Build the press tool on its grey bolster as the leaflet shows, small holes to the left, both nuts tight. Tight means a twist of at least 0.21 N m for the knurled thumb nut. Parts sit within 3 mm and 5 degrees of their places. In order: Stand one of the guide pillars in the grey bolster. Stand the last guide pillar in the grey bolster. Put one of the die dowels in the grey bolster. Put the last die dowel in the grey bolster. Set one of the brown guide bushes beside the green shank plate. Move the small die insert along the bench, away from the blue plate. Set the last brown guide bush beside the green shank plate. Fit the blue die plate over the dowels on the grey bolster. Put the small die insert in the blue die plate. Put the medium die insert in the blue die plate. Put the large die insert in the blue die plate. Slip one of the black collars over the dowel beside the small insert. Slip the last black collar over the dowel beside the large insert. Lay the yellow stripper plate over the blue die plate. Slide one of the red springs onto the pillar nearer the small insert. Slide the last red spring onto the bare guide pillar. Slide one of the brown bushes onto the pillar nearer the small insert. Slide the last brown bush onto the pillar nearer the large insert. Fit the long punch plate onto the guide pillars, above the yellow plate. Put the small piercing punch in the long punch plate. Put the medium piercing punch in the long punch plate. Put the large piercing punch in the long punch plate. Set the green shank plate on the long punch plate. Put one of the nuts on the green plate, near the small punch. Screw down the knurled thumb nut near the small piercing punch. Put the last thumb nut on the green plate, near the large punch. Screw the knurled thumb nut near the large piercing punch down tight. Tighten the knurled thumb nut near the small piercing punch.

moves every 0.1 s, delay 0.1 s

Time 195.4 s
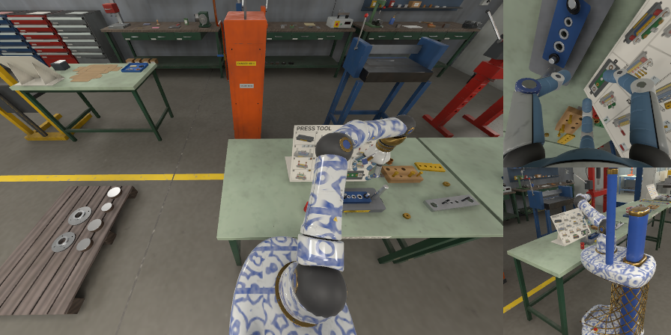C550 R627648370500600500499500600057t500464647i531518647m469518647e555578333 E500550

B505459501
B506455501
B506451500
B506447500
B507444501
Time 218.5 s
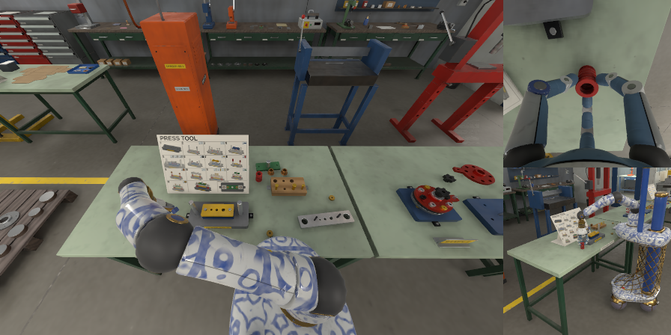C550 R403672321500600500441500419033t500476647i521512647m479513648e458576271 E500550

R500498500t500524488i472484482m528484482
R500491500i473485483
R501482500t500522489i474485484
R504470501i474484484m526484483
R509460503500501500500
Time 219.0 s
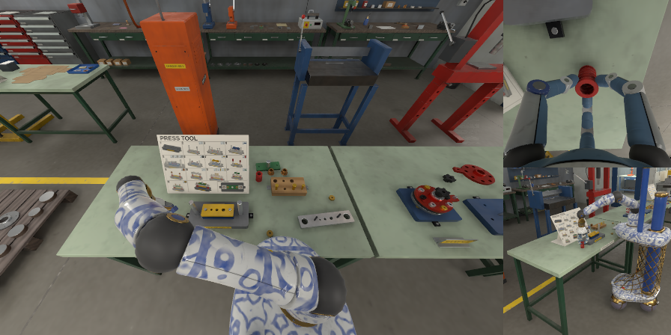C550 R403668321500600500441500419029t500477646i519512645m481512646e459574271 E500550

R516456506500502500500e514474496
R523457508499502500500e516473496
R529461510499502500500
R534465511500502500500
R537467513500503499500
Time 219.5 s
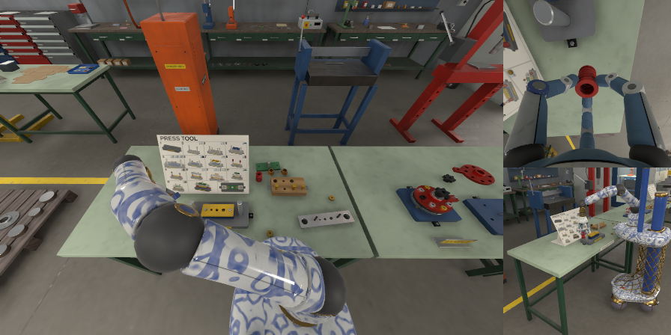C550 R412648324499600500439499421029t500477646i519511645m481511646e468561269 E500550

R537469513500503499500
R537472513500503499500
R534478511500503499500e518484499
R524494508e509493499
R512508504e500500501
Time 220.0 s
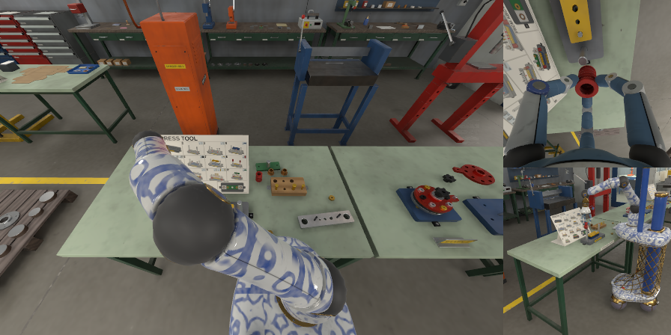C550 R431632330499600500435500424029t500477646i519511645m481511646e480547268 E500550

R504509502
hold
hold
hold
R499501500501500499500i475483484
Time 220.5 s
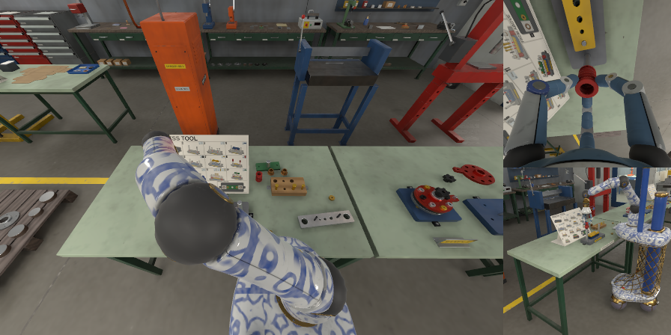C550 R434635331500600500434500424029t500477646i519511645m481511646e480547269 E500550

R499504500
R499506499501500499500
R500507499
R500509500
R500512500
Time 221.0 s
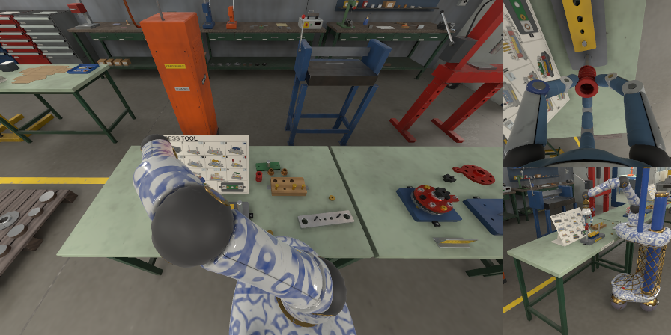C550 R434637331502600501434502424029t500477646i519511645m481512646e479548268 E500550

R500519500
R500527500
R500531500e488512502
R500532500
R500533499
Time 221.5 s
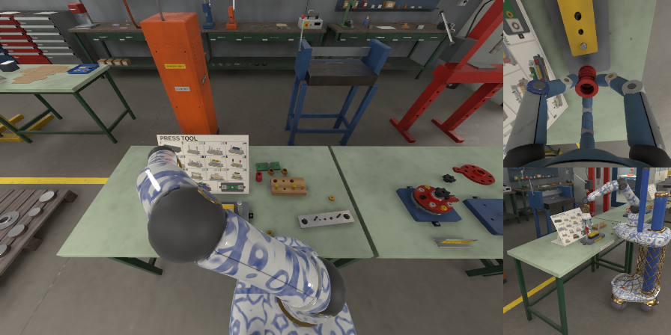C550 R434649331502600501434502425029t500477646i519511645m481512646e475552270 E500550

R500531500
R500525500
R501518500
R501509500m525483483
R500502500
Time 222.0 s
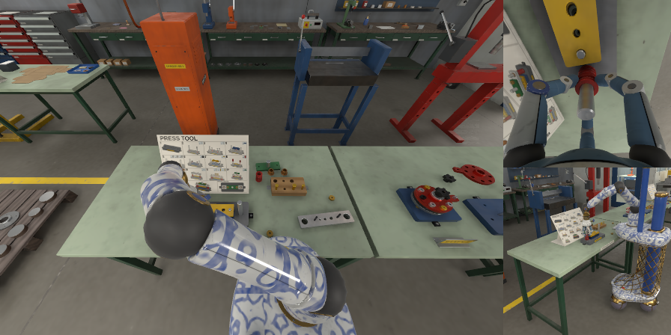C550 R434664331502600501434502425029t500477646i519511645m481512646e470558272 E500550

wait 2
Rt500512495i486492493m513491493
Rt500501500i499500500m501500500
Rt500499500i501500500m499500500
Rt500499500i501501500m499501500
Rt500498500i501501500m499501500
Rt500498500i502501500m498501500
Rt500494500i505503500m494503500
Rt500495500i505503500
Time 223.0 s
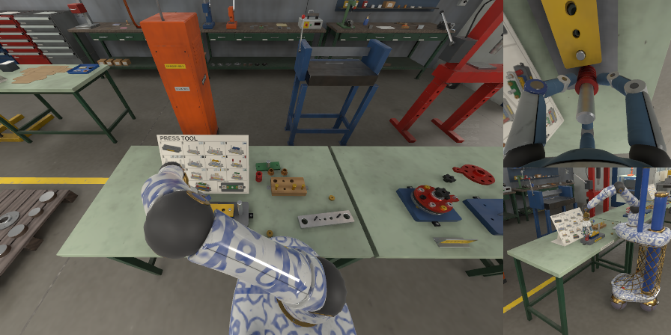C550 R434665331501600502434502425036t500473646i523512646m478513646e470558273 E500550

Rt500497500
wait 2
R500499500
hold
R500499500
R500494500
R500485500
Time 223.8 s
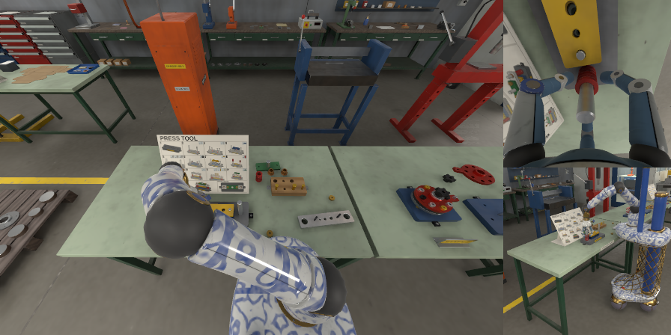C550 R434664331501600501434502425047t500469646i527515646m473516646e470558273 E500550

R501473500e507491493
R501461500e510487491
R505454501500501499500
R511450503500503499500
R524457508500506500500
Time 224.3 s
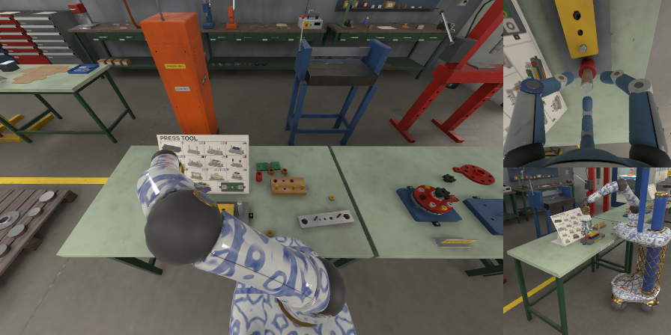C550 R434649331501600502434502425047t500469646i527515646m473516646e475552269 E500550

R537470512499509500500
R547486515499511500500e520484501
R551499516500512500500e517488503
R552506515500512500500e515491506
R553509516500513500500e513494509
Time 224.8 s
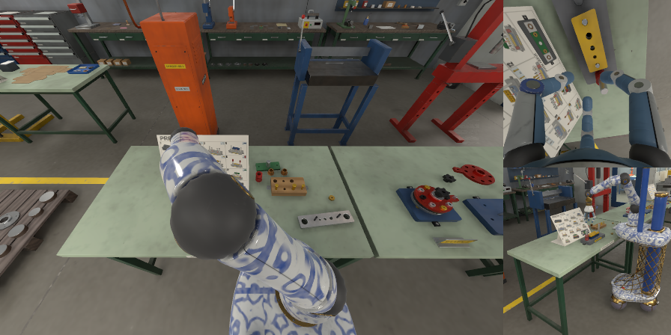C550 R454636338501600501423501436047t500469646i527515646m473516646e487542269 E500550

R552510516500513500500e511495510
R552510516500513499500e510497512
R552510517500512499500e508498515
R552510518500512500500e506500517
R550511520500513500500e504504521
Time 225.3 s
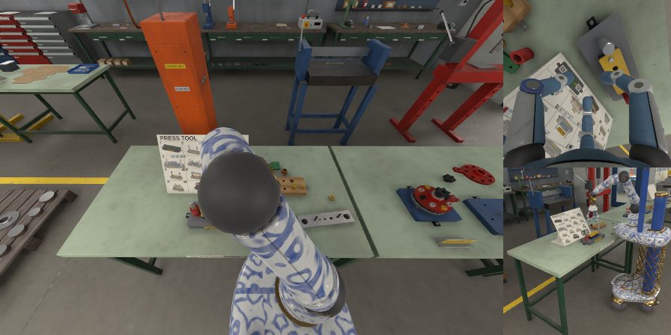C550 R481641346500600501410501456047t500469646i527515646m473516646e494539275 E500550

R548511524500514500500e501508526
R543512531500515500500
R537512537500516500500
R528513544500516499500
R516512549500516499500e492532543
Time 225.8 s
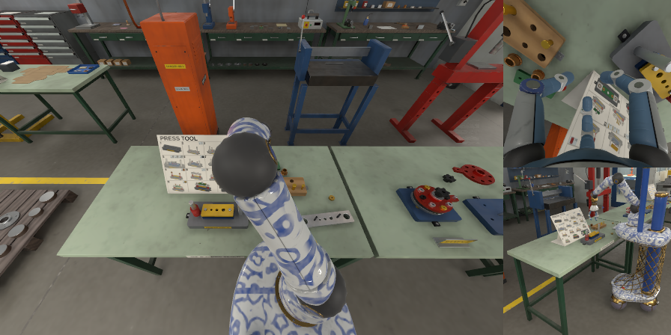C550 R503647359500600500402500478047t500469646i527515646m473516646e494544291 E500550

R504515550501514500500e492535541
R496522545501511500500e494535536
R494526533501508500500e496530528
R496525517e497521516
R498517505502501501500
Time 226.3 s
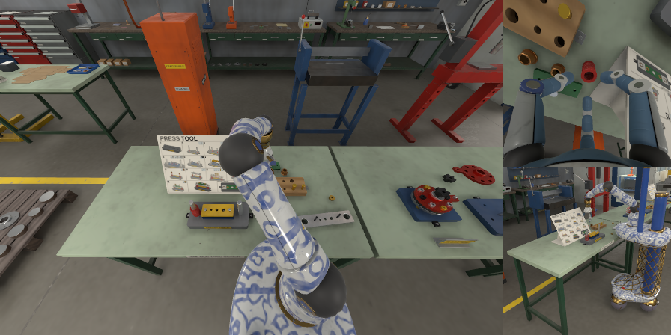C550 R508657384501600499400501504047t500469646i527515646m473516646e491562311 E500550

R498508501
hold
hold
hold
hold
R497505498
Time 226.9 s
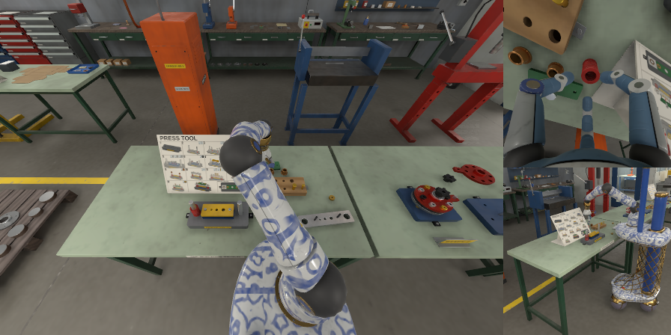C550 R508662385500600500400500505047t500469646i527515646m473516646e491565313 E500550

R495510497
R496516497
R498520499
R500518500
R500512500
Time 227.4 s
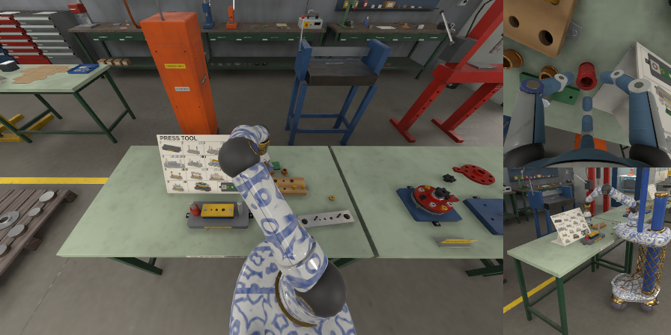C550 R506668384500600500400500505047t500469646i527515646m473516646e490567315 E500550

R500506499
hold
hold
hold
Rt500505500i496498500m503497500
Rt500511500i491495500m508495500
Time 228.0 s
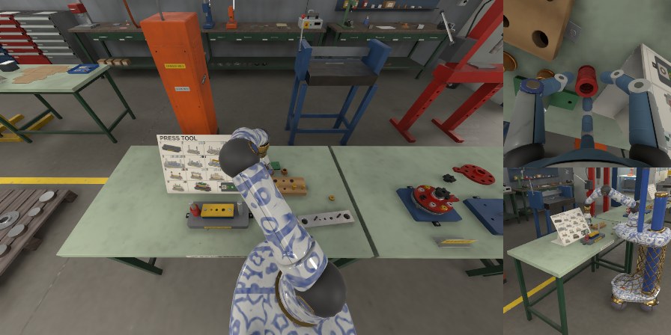C550 R506671384500600500400500505046t500469646i527515646m473516646e490568315 E500550

Rt500512500i490495500m509494500
Rt500501500i498500500m501499500
Rt500505497i493496496m507496496
Rt500513493i482490490m518490490
Rt500522488i474485483m527485483
Rt500520489
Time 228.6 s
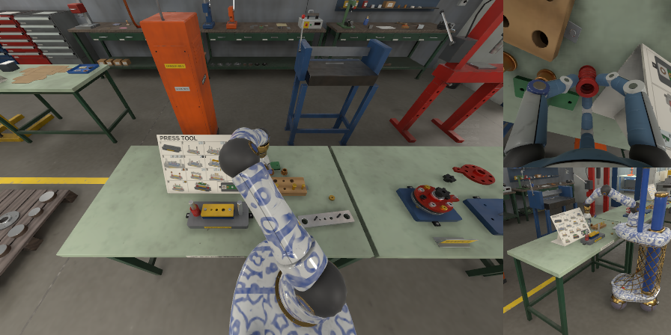C550 R506672384500600500400500505031t500477646i520511645m479512645e490568315 E500550

R500494500t500517491i478488487m522487487
R501484499t500512495i483491492m517490492e498494495
R503472494500501500500
R507460487
R513458476t500515493i480489489m520489489
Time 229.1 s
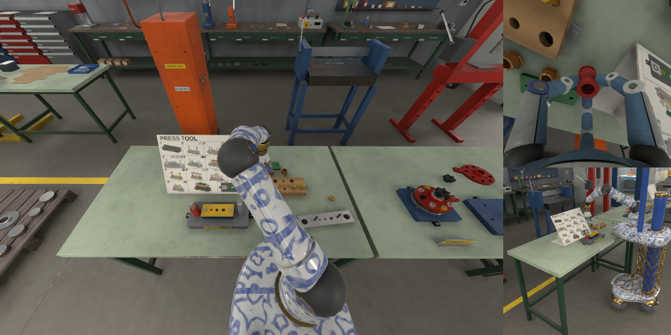C550 R507666383500600500400500505030t500478645i520511645m479512645e489565313 E500550

R520466465499501500500t500517492i478488487m523487487
R524476457499502500500t500519491i475486485m525486485e509468467
R526482453499502499500t500519490e510470466
R524484449499502499500e514470463
R520483448499502500500e517470460
